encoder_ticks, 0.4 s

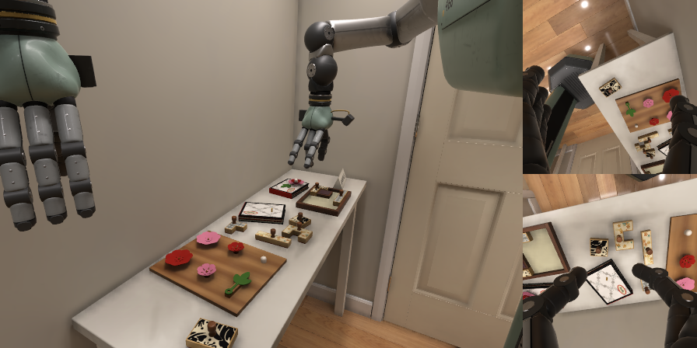R joints 59 80 -73 133 -84 -13 67, 335 -366 247, 0 -1 -100, 29 96 -1, 48, tips 0 -34 145, 23 102 129, 0 32 147, -23 102 129. L joints 114 36 -120 102 -71 16 -66, 539 210 352, 0 -1 -100, 77 -64 0, 126, tips 0 76 145, 23 -74 147, 0 -74 147, -23 -74 147. Torso joints 897. Base. Camera 230 418 462, 31 -90 -32, -95 -32 0
2721,2963,1219,3556,1095,1897,2816,48,0,-34,145,23,102,129,0,32,147,-23,102,129,3345,2455,685,3205,1243,2231,1294,126,0,76,145,23,-74,147,0,-74,147,-23,-74,147,897,0,0,2048

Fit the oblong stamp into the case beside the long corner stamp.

2886,2768,1012,3496,1114,1869,2793,48,0,-34,144,23,102,129,0,32,147,-23,102,130,3346,2456,685,3205,1243,2231,1294,126,0,76,145,23,-74,147,0,-74,147,-23,-74,147,897,0,0,2048
